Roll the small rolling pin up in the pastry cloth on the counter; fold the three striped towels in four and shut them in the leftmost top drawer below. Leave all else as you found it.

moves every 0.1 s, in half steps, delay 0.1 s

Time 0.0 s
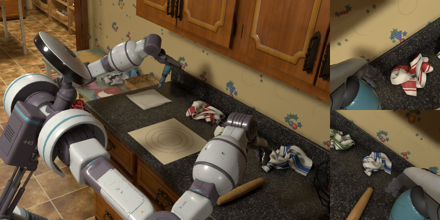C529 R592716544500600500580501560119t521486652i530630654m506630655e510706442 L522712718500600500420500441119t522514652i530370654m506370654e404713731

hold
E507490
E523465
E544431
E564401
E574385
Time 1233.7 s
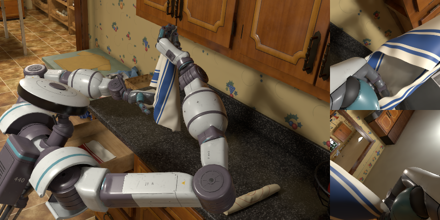C529 R514616624514461591407462498000t520548654i530562655m506559653e546685470 L499706627527514405404500472028t522466653i530418655m506418654e350709704

hold
hold
hold
hold
hold
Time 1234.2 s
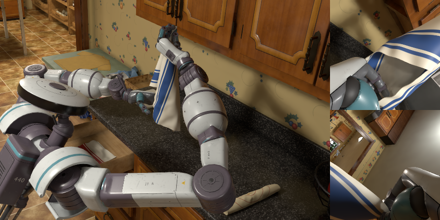C529 R514616624514461591407462498000t520548654i530562655m506560653e546685470 L499706627527514405404500472028t522466653i530418655m506418654e350709704

hold
hold
hold
hold
hold
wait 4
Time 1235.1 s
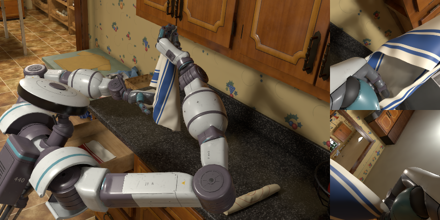C529 R514616624514461591407462498000t520548654i530562655m506560653e546685470 L499706627527514405404500472028t522466653i530418655m506418654e350709704

hold
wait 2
Lt500499500i500501500m500501500
Lt500496500i500505500m500505500
hold
Lt500496500i500505500m500505500
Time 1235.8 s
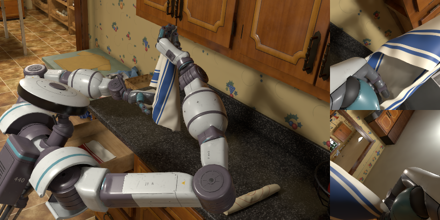C529 R514616624514461591407462498000t520548654i530562655m506560653e546685470 L499706627527514405404500472025t522465653i530419655m506419654e350709704

Lt500496500i500505500m500505500
Lt500496500i500505500m500505500
Lt500496500i500505500m500505500
Lt500496500i500505500m500505500
Lt499496500i500505500m500505500
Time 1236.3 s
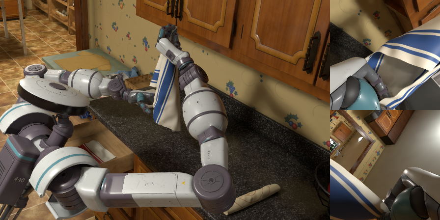C529 R514616624514461591407462498000t520548654i530562655m506560653e546685470 L499706627527514405404500472011t522458653i530427655m506427655e350709704

Lt499496500i500506500m500505500
Lt500496500i500506500m500505500
Lt500496500i500506500m500505500
Lt500495500i500506499m500505500
Lt500494500m500505500
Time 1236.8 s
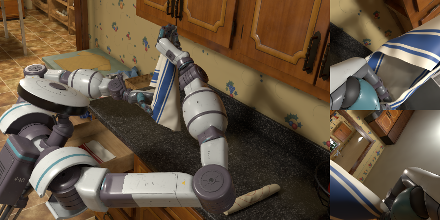C529 R514616624514461591407462498000t520548654i530562655m506560653e546685470 L499706627527514405404500472000t521454654i530434656m506435655e350709704

Lt500496499m500501499
Lt501486496i499512496m500505498
Lt503473490i499520492m501509496
Lt505464484i498526488m501512494
Lt505464484
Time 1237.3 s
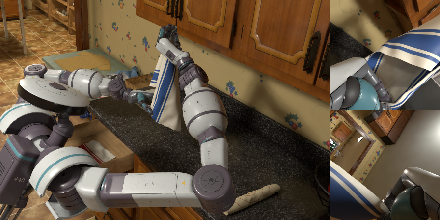C529 R514616624514461591407462498000t520548654i530562655m506560653e546685470 L499706627527514405404500472000t521453654i532437655m506440654e350709704

Li494520490
Lt507467485
hold
hold
hold
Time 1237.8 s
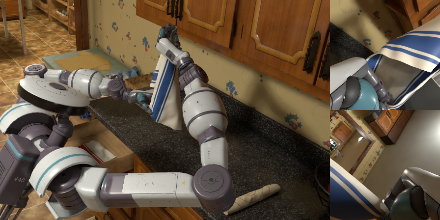C529 R514616624514461591407462498000t520548654i530562655m506560653e546685470 L499706627527514405404500472000t518450653i531439654m505439654e350708704

hold
hold
hold
hold
hold
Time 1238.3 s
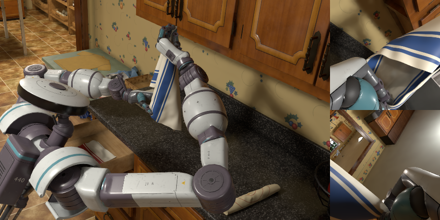C529 R514616624514461591407462498000t520548654i530562655m506560653e546685470 L499706627527514405404500472000t518450653i531439654m505439654e350709704

hold
hold
hold
hold
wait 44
R500502497496502502500 L493498510503500500500
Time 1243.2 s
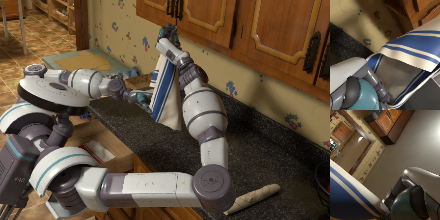C529 R514616624514461591407462498000t520548654i530562655m506560653e546685470 L499706627527514405404500472000t518450653i531439654m505439654e350709704

R498504496490506503500 L487498518507498500500
R496502495488508503500 L482496524510498500500
R495502494488508503500 L481496523511500498500
R496504495488506503500 L481496526511500498500
R498508496486506505500 L481498526511498498500
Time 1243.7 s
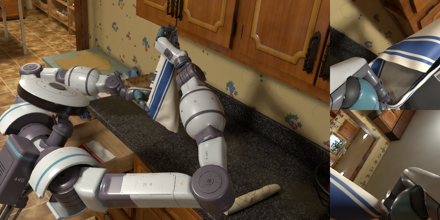C529 R513617624519468593408460505000t520548654i530562655m506560653e544683467 L496706631528519406404502472000t518450653i531439654m505439654e345707703

R498506496485508504500 L481498526511498498500
R496506495485508504500 L481496526513500500500
R495504494484508505500 L480494527513500500500
R496506495484510505500 L479494529513498500500
R496506495482510504500 L479496529514498498500
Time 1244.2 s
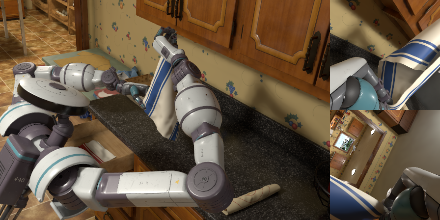C529 R513619623526481595411458516000t520548654i530562655m506560653e541677462 L491705638530529409405506471000t518450653i531439654m505439654e338705701

R496510495482510504500 L479494529516498499500
R495508494481510506500 L477494528516500499500
R496510495481510506500 L477492528516500499500
R495508494481510506500 L479494529516498499500
R495510496480512507500 L477492528516498499500e479506492
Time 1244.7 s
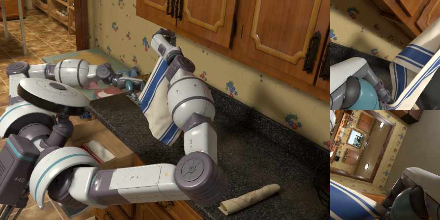C529 R513622621535498594415458531000t520548654i530563655m506560653e532663454 L485704646531541414405512471000t517449653i531439654m505438654e331705699

R496510495481514509500 L477492528516498499500
R496510495484514511500 L477494528516498499500
R496514495485514514500 L480492527516496499500
R498516496484514515500 L480492527517496500500
R496514495485514516500 L478490526518496499500
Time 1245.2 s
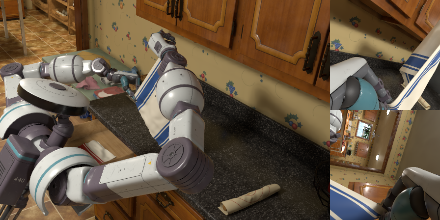C529 R513626619545515588423456547000t520548654i530563655m506560653e520649449 L479703654535551422406517470000t517449653i531439654m505438655e325705696

R494514495486516515500 L475488527517496498500
R495516496486516515500e449450492 L477488528517494497500
R498518496484516515500e433438493 L480488527517494500500
R495516494484514515500e432438494 L479488525518496499500
R495518494485516516500e437446498 L479488522518496499500
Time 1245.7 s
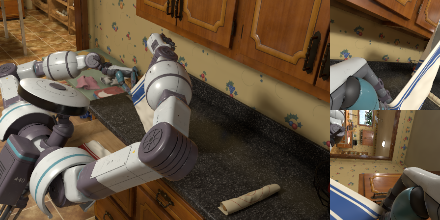C529 R512631618553533578437454562000t520549654i530563655m506560653e508637446 L473701661538562432408522468000t517449653i531439654m505438655e319706694

R498518496485516516500e452458501 L481486523518494499500
R498522496485516516500e475478507 L481488523518494499500
R498522496488516516500e497492508 L482486521518494499500
R499522494489516514500e500496507 L484488518516496499500
R501512496493510510500 L490492510510498500500
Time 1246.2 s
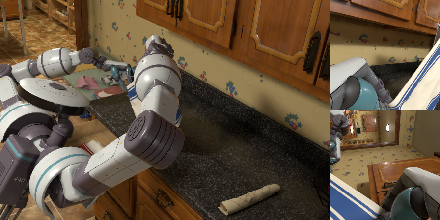C529 R512637616557549566453453575000t520549654i530563655m506560653e499629447 L468697667543571444410529468000t517449653i531439654m505438655e314706691

L496498505
hold
hold
hold
hold
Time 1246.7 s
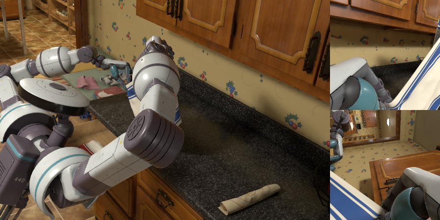C529 R512638615557552563456454577000t520549654i530563655m506560653e499628447 L468697669543573447410530468000t517449653i531439654m505438655e313706691

hold
R498510499500508507500 L492494507507496500500
R498518496499516514500 L486488515516494499500
R498522493500520517500 L481484516518492499500
R498524493500520517500 L481484516517492498500
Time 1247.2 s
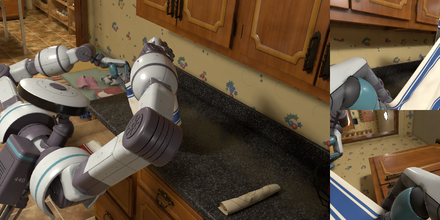C529 R512640615558555560463452580000t520549654i530563655m506560653e497627448 L467696670544575451411531468000t517449653i531439654m505438655e312706690

R498526493500520517500 L484484515516492499500
R499526494499520519500 L486484515517492500500
R499526494499518519500 L486484512517494500500
R499526494500518517500 L486486512517494498500
R499526494499518514500 L487486510517492498500
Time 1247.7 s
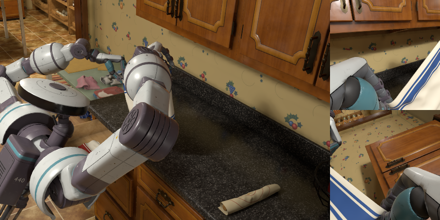C529 R512648613557566549487448585000t520549654i530563655m506560654e495625449 L462692675548581467413538467000t517449653i531439654m505438655e310707689

R498528493498518516500 L488484509516492499500
R499530494498518516500 L488482509517492500500
R499530494499518514500e498492513 L490486507517494500500
R499530494502520511500e514500515 L491488506516494499500
R499530494504522508500e521504518 L492490504516492499500
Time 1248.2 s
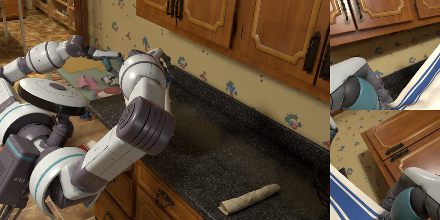C529 R511656611555574540508448585000t520549654i530563655m506560654e493622452 L459688678551584483416544468000t518449653i531439654m505438655e308707688

R499532494505522506500e513498520 L495490504514492498500
R498532496504520505500e502490521 L493488502514492498500
R496532495505520504500e508494523 L493486502514492498500
R496532495505520504500e520500527 L492486504513492500500
R499532494505520504500e517498527 L495490504513492500500
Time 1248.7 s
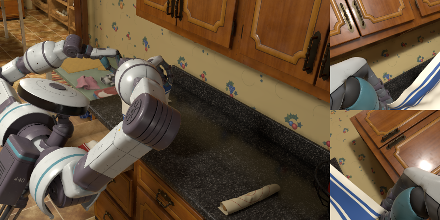C529 R511664609558575533526445580000t520549654i530563655m506560654e497622456 L457685679553585497419549467000t517448653i531439654m505438655e307707687

R501532496504518505500e517498530 L496492502513494500500
R498532496502518504500e522502534 L494492501513494500500
R498532496503518502500e518500536 L494490501513492500500
R498530496503518502500e518500536 L497492500511492498500
R498530496503516502500e525506536 L497492500511494498500
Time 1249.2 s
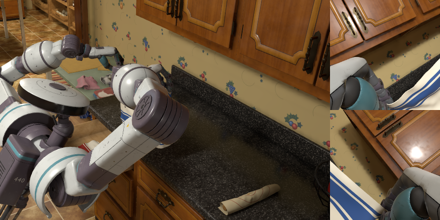C529 R511672607560576526540444572000t520549654i530563655m506560654e502623464 L456683681553584510422553468000t517448653i531439654m505438655e307707687

R500530497502516504500e525506536 L497492500510494500500
R500528497502514504500e520504537 L498492499510494500500
R497526498503514502500e517502535 L498492499510496500500
R498524496503512502500e515502531 L497494498508496499500
R500516497502508501500e507502520 L497496500506496499500
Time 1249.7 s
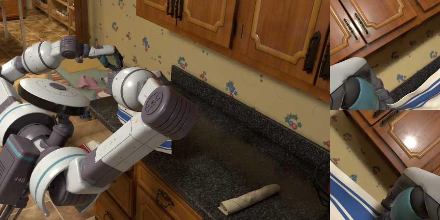C529 R510679606561577521550443565000t520549654i530563655m506560654e508624473 L456681681553583519424556469000t517448653i531439654m505438655e308706688

hold
R500500500500502500500 L500500500
hold
hold
E500508
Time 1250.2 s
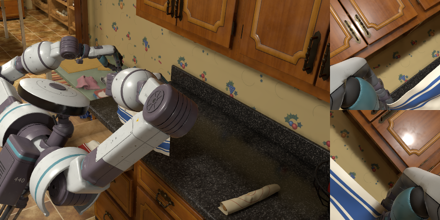C529 R510681606561577519553443563000t520549654i530563655m506560654e509624475 L455681681553582522424557469000t517448653i531439654m505438655e308706688

E500528
E500550
E500560
E500548
hold
